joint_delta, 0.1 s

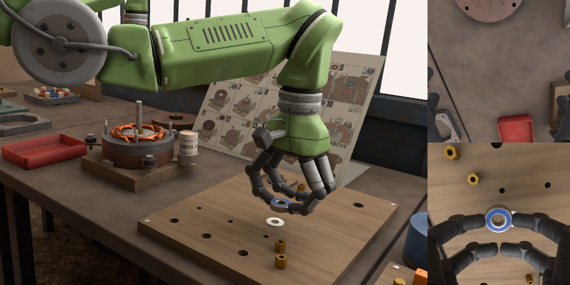R joints 18 -20 62 58 43 -124 -77, 453 -321 38, 0 -1 -100, -21 98 -1, 26, tips 19 -21 130, 18 21 131, -18 9 126, -18 -9 126. L joints 15 -22 83 46 129 135 -149, 472 300 124, 0 0 -100, 11 -99 0, 126, tips 19 87 139, 18 -86 139, -18 -86 139, -18 86 139. Torso joints 723. Base. Camera 40 -710 307, 54 78 -30, 83 -55 6

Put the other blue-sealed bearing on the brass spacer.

R419446558507517471629485t500507496i500488495m500500500r500500500 L500501499500501500500499t500500499i500500500m500500500r500500500 B500500500
